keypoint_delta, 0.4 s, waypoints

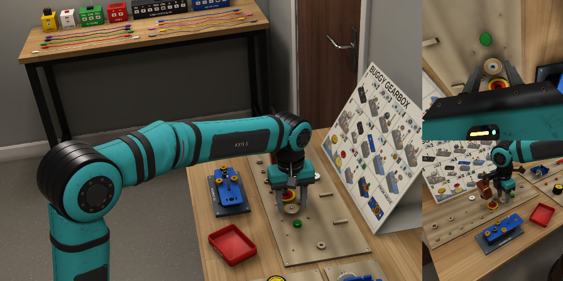R 120 896 1093, 0 100 0, -99 0 -13, 50. Camera 928, -5 53 85, 99 10 0

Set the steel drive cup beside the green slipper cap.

R460448528
